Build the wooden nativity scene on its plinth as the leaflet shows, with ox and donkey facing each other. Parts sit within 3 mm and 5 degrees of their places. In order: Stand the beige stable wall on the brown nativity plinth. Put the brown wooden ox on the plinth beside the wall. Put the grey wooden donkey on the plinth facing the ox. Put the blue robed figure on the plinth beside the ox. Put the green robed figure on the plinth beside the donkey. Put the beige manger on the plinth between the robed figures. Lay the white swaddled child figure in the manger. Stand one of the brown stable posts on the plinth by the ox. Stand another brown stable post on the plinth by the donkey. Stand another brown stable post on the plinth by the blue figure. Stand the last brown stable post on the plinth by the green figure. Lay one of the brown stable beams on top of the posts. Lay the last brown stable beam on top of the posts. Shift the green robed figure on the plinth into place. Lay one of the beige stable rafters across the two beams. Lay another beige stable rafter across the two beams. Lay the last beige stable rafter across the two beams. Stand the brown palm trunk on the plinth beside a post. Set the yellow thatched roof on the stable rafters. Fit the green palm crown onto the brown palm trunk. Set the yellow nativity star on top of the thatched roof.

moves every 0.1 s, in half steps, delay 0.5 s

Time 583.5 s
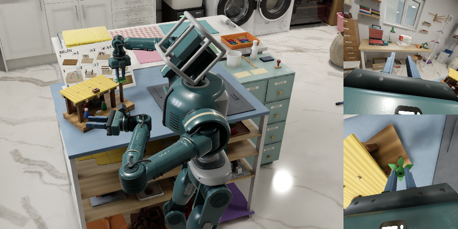C534 R430763730499600500588501547021e506711724 L417720567400499507507500600031e468721489

R500512500
R500510500
R500508500
R500508500
hold
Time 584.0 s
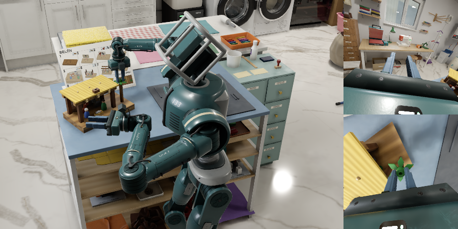C534 R430766729499600500588501547021e505711724 L417720567400499507507500600031e468721489

R500500500
hold
hold
hold
hold
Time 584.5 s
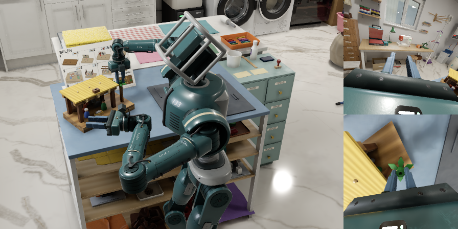C534 R430768729499600500588501547021e505711724 L417720567400499507507500600031e468721489

hold
R500500500500500500510
R500500500498500499509
hold
R500500500500500500500
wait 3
R500492500
R500484500
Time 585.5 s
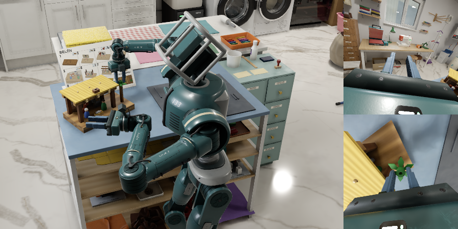C534 R430768729500600499588500547030e505711724 L417720567400499507507500600031e468721489

R500472500
R500462502500500500535
R505458505500496500500
R514460509498490499500
R534468523495476497500
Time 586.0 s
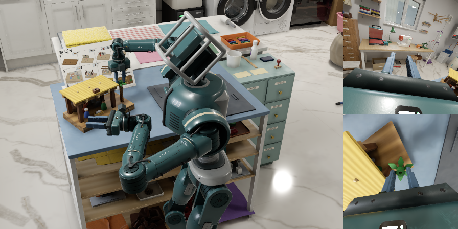C534 R430766729500600499588501547030e505711724 L417720567400499507507500600031e468721489

R551476535494460493500
R566482546494450491500
R574488555492444492500
R578490562492442492500
R578490564493442489500e533464492
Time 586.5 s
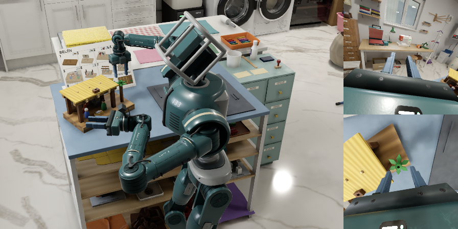C534 R434756732501600498583501555060e507710724 L417720567400499507507500600031e468721489

R577488566495444489500e528446489
R574486569498446490500e520448489
R570486572498446490500e514464491
R571488574500448490500e509482496
R567488577502448489500e506494499
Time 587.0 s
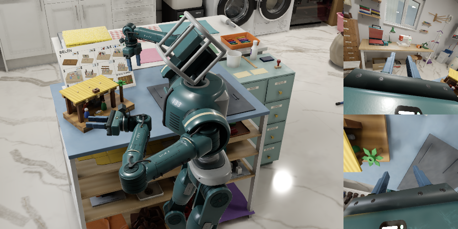C534 R454752747511599494545500589065e517706723 L417720567400499507507500600031e468721489

R566488579502450489500
R559488579502452489500
R552490572502456491500
R539494555503466493500
R525494537503478495500
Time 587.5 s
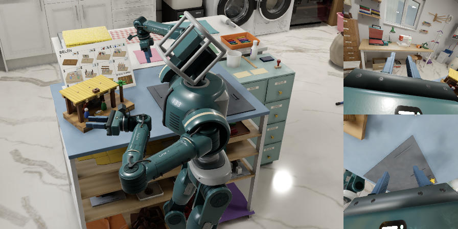C534 R473748767522597501497500600065e521698721 L417720567400499507507500600031e468721489

R510496518501488498500
R501500506
hold
hold
hold
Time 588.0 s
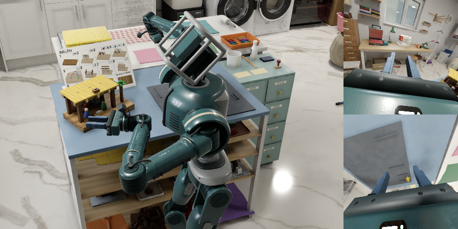C534 R486746784527596511463500593065e520696721 L417720567400499507507500600031e468721489

B494499500
B484498499
R504500501 B472496499
B461494498
B452493498
B445492498
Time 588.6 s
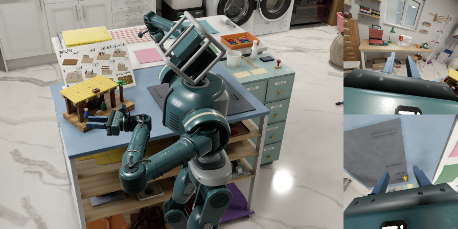C534 R486746785527595512461500592065e520696721 L418720567400500507507500600031e468721489

B440492498
B437491497
B436491497
B437491497
B441492497
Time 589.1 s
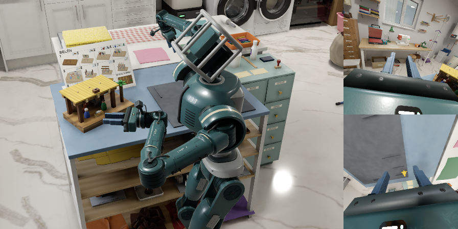C534 R506746792527595512461500592065e536696727 L436720574400500507507500600031e483721495

B447493498
B454493498
B463494498
B474496499
B485498500
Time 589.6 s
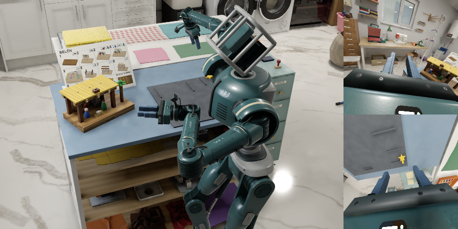C534 R544746805527596511463500593065e577696740 L472720588400499508508500600031e521721509

hold
hold
hold
hold
hold
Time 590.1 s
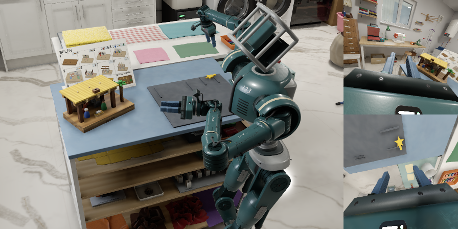C534 R563746811527596511463500593065e595696746 L490720595400499509509500600031e537721515

hold
hold
hold
R500504500 L500504500
R500516500e500516500 L500516500e500516500
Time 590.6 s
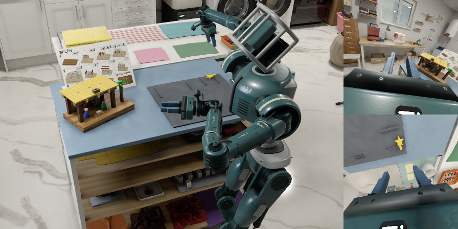C534 R562746811527596511463500593065e594696746 L489720594400499509509500600031e537721515

R500528500e500530500 L500530500e500530500
R500540500e500540500 L500540500e500540500
R500548500e500542500 L500546500e500544500
R500554500e500546500 L500554500e500550500
R500550500e502546500 L500550500e500548500
R500544500e500544500 L500544500e500544500
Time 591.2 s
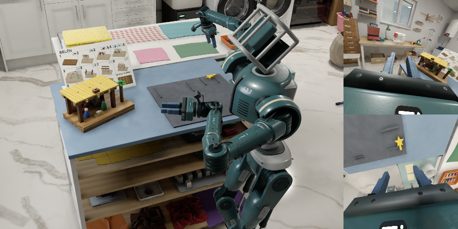C534 R562749811527596511463500593065e595700746 L489724594400500509509500600031e538725515

R500540500e500542500 L500542500e500542500
R500540500e500542500 L500542500e500542500
R500540500e500542500 L500540500e500542500
R500544500e500544500 L500542500e500544500
R500544500e500544500 L500544500e500544500
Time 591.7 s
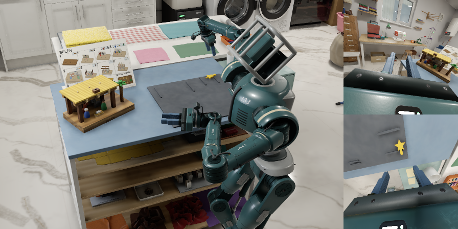C534 R562763811527596511463500593065e595712746 L489737594400499509509500600031e538738515

R500544500e500544500 L500544500e500544500
R500542500e500544500 L500542500e500542500
R500542500e500542500 L500542500e500542500
R500538500e500540500 L500538500e500540500
R500530500e500538500 L500530500e500534500
